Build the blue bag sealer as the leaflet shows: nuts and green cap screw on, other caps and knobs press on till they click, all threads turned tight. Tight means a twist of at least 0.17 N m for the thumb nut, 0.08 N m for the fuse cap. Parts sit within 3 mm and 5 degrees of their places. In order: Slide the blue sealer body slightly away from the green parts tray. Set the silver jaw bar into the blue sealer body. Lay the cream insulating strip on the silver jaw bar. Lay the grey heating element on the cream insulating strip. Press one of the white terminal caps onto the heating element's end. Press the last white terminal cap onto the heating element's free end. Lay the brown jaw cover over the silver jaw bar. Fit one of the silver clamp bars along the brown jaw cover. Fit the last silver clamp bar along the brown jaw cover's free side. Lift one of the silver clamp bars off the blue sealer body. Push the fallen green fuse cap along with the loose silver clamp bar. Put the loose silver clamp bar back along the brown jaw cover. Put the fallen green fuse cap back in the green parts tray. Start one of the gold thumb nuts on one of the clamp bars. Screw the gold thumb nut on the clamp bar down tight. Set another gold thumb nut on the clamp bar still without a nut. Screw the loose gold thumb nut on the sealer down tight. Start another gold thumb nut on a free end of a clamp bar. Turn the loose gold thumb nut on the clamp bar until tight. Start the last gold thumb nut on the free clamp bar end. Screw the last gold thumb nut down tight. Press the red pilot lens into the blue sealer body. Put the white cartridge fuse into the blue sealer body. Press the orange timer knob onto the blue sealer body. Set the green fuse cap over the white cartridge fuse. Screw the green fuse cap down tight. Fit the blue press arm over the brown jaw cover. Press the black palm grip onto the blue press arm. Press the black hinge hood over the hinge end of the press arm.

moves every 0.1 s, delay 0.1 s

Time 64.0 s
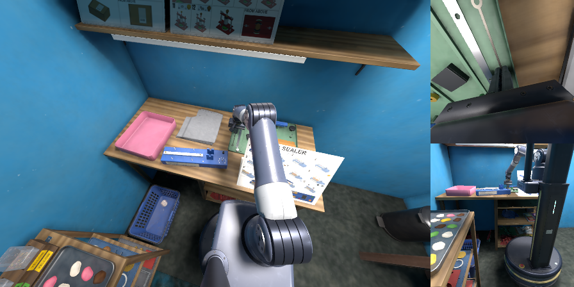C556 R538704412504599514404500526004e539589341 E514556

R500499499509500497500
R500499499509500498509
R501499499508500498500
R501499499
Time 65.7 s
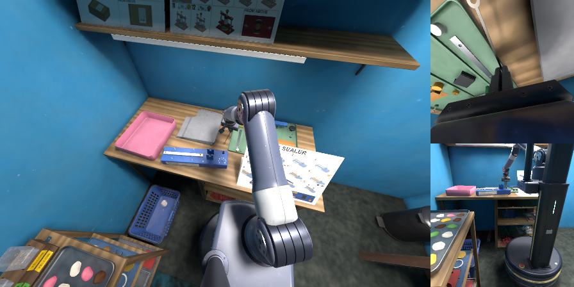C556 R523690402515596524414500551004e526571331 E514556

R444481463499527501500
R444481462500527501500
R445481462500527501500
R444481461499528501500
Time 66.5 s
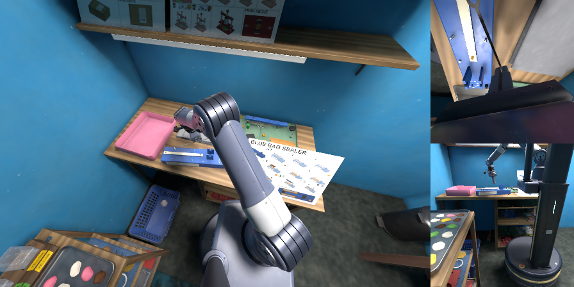C556 R474673371527596506477500597004e498564314 E514556

R453494468500522501500
R460504473499519501500
R474516482499514501500
R486524490500508501500
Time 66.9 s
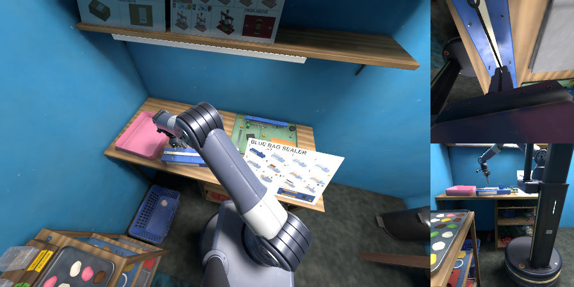C556 R457675360527596498505500600004e489570311 E514556

R495523496
R499516499500501500500
R501508500
hold
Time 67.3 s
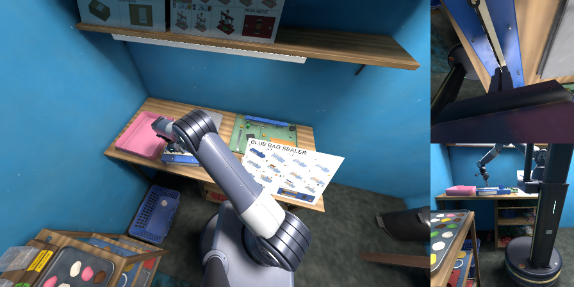C556 R455682359527596497509500600004e487575312 E514556

hold
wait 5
R501501499500500501500
R501502499
R501503499
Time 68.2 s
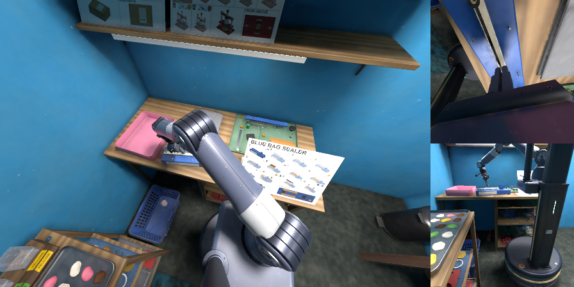C556 R455683359526596497508500600004e487575312 E514556

R501503499
R501503499
R501503500
R501503500
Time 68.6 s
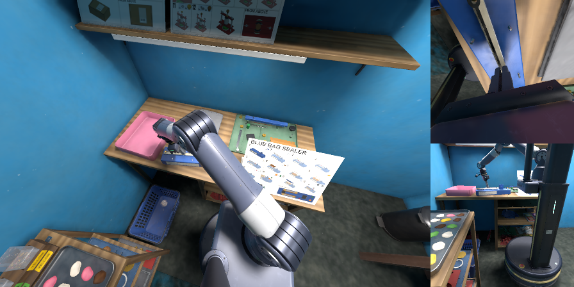C556 R455684359526596497508500600004e487576312 E514556

hold
hold
hold
R501502499
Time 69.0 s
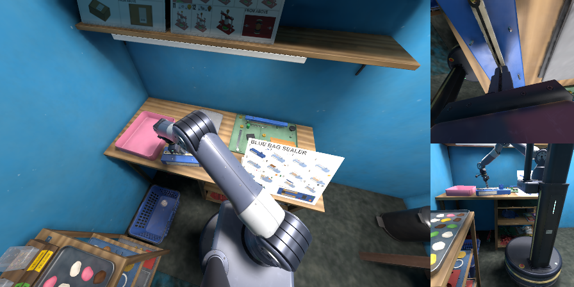C556 R455685359526596497508500600004e487576312 E514556

R501505499
R501505499
hold
hold
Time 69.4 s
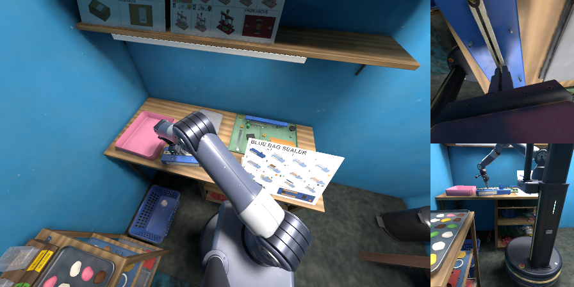C556 R455687359526596497508500600004e486577313 E514556

R501499499500500500528
hold
hold
hold
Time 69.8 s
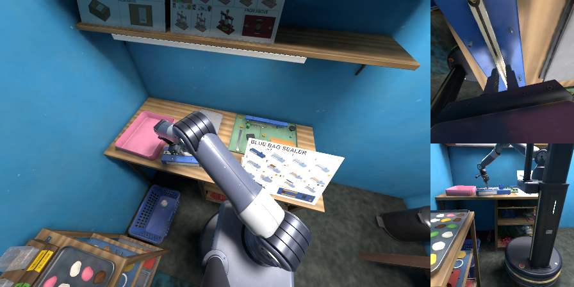C556 R456687359526596497508500600027e486577313 E514556

hold
hold
R502497500
R506487502
R512477505501500501500
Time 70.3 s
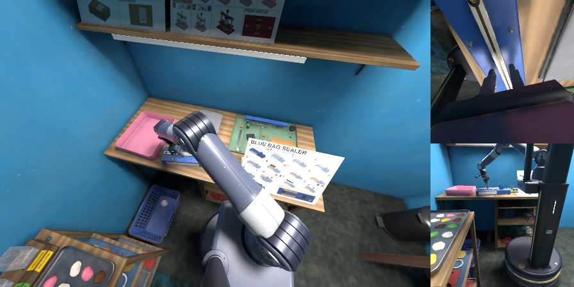C556 R456686359526596497508500600032e487576313 E514556

R528481514501500502500
R545493522500500502500
R557501528500500503500
R561503531500499503500
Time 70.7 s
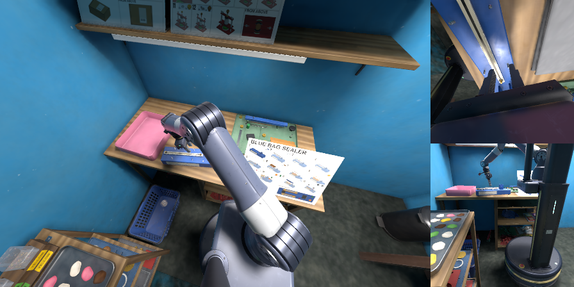C556 R470680366524597498508500600032e498568317 E514556

R563503531500499503500
R563503530501499503500
R565503526501500503500
R567504521500500502500
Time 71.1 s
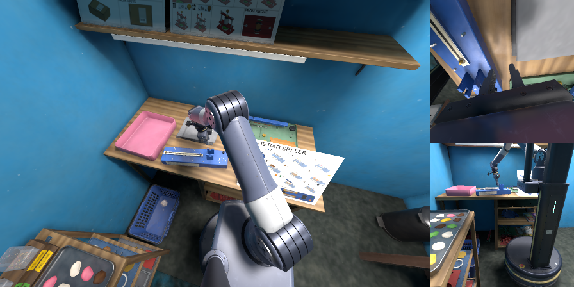C556 R497682379518598499507500600032e514566325 E514556

R567504515500499502500
R568503509501499503500
R569503503501500503500
R571503497501500503500
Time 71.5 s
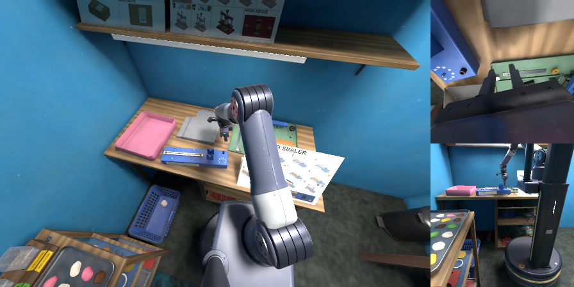C556 R526684385514599499507500600032e532564328 E514556

R569504490500499502500
R570503486500499502500
R568503485501499503500
R568503484501500503500
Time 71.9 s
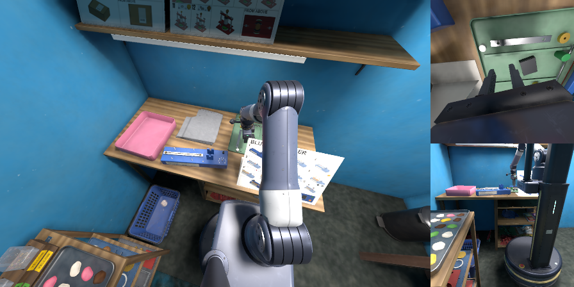C556 R556686381510600499506500600032e550562327 E514556

R568503483500500502500
R568503484500499502500
R566503485500499503500
R564503485500500503500
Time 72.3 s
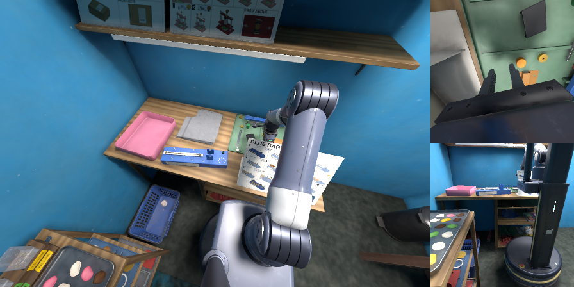C556 R585688374505600500505500600032e569562324 E514556

R557503485500500502500
R550503487500499501500
R541504490500500501500
R532505492500500501500
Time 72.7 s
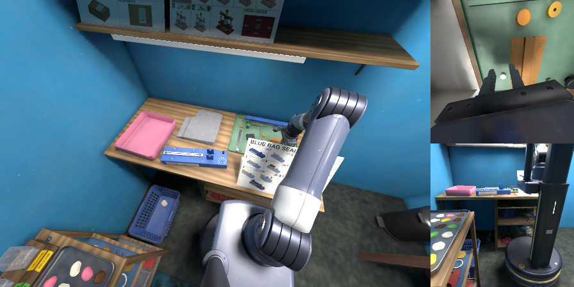C556 R608690368501600500504500600032e582566321 E514556

R522506494
R513507496
R505505498500500500500
hold
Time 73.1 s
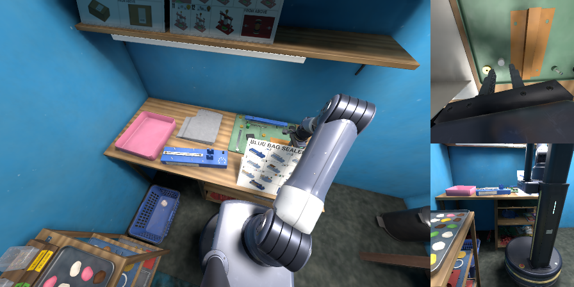C556 R617692366500600500504500600032e587570320 E514556

hold
hold
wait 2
R499499500
hold
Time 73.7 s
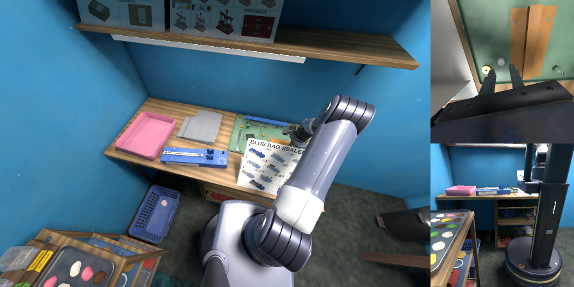C556 R617693367500600500504500600032e587570320 E514556

hold
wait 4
R498507498500500500496
R496516498
R496519498
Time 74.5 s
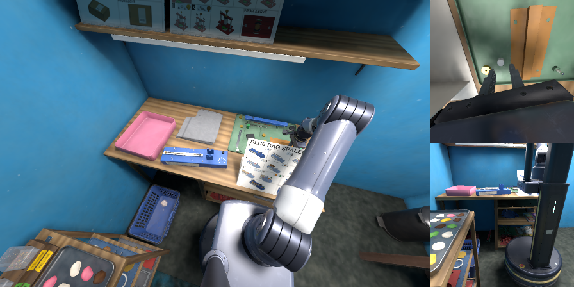C556 R616695366500600500504500600028e587572321 E514556

R497517499
R499513499
R500509499
R500504498
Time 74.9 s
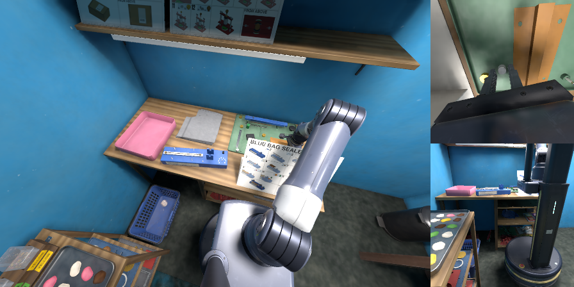C556 R615702366500600500504500600028e588576323 E514556

hold
hold
hold
R500499500500500500472
hold
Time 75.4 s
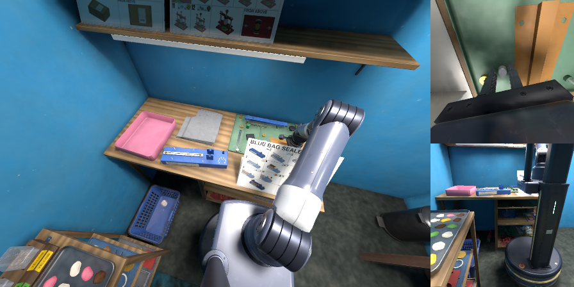C556 R615703366500600500504500600028e588576323 E514556

hold
hold
hold
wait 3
R491491500501496500500
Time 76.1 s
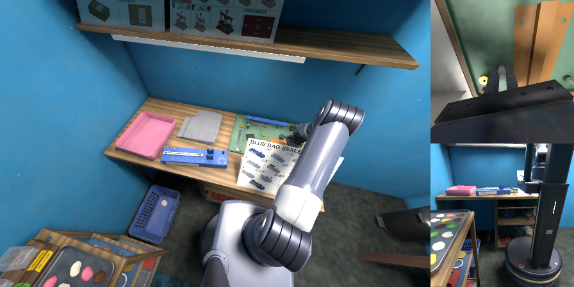C556 R615703366500600500504500600017e588576323 E514556

R481482503501491500500
R466480507500485500500
R452484510499480500500
R441486512500476500500
